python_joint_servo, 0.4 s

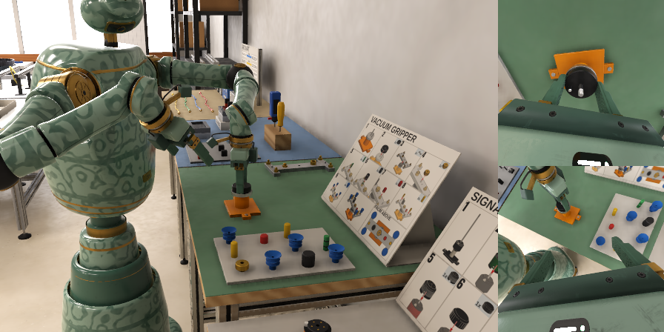R joints 18 75 5 136 126 -87 -169, 381 -252 240, 31 57 -76, 87 -49 0, 110. L joints 96 11 -102 93 -120 92 -121, 447 0 75, 1 0 -100, -8 100 0, 55. Torso joints 323. Base. Camera 726 -1227 555, -19 93 -32, 98 21 0
right.servo_j([0.316, 1.303, 0.096, 2.368, 2.197, -1.511, -2.942])
right.gripper.move(0.110)
left.servo_j([1.675, 0.194, -1.788, 1.623, -2.099, 1.614, -2.104])
left.gripper.move(0.055)
torso.move(0.323)
base.move(0.000, 0.000, 0.000)

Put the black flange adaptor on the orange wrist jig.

left.servo_j([1.674, 0.193, -1.788, 1.624, -2.099, 1.613, -2.102])
left.gripper.move(0.072)
base.move(0.000, 0.000, -0.001)
